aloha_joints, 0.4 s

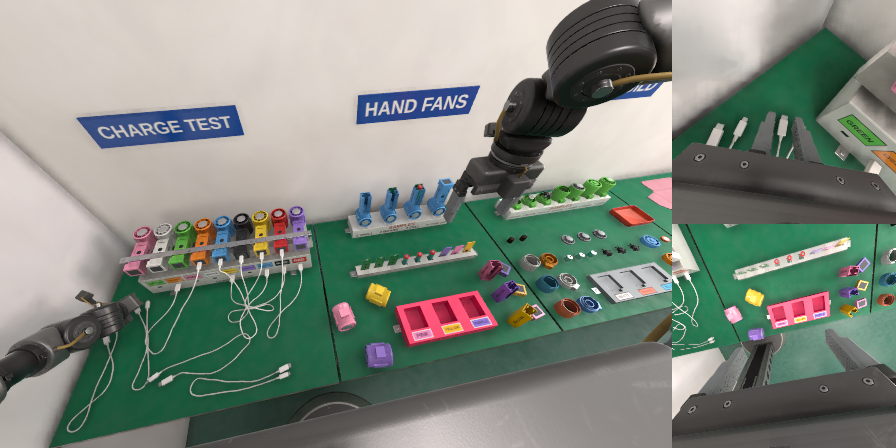R joints -36 134 39 128 -63 23 160, 414 -359 479, 0 0 -100, 0 -100 0, 110. L joints 34 53 -74 62 -6 -32 107, 562 606 60, 56 38 -73, 56 -83 0, 24. Torso joints 926. Base. Camera 127 -14 839, 64 -12 -76, -18 -98 0
[0.599, 0.919, -1.287, 1.087, -0.107, -0.563, 1.870, 0.22, -0.620, 2.332, 0.674, 2.227, -1.107, 0.403, 2.797, 1.00, 0.926, 0.000, 0.000, 0.000]

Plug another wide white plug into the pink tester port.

[0.603, 0.909, -1.287, 1.072, -0.110, -0.557, 1.866, 0.22, -0.620, 2.332, 0.674, 2.226, -1.108, 0.403, 2.797, 1.00, 0.926, 0.000, 0.000, 0.000]
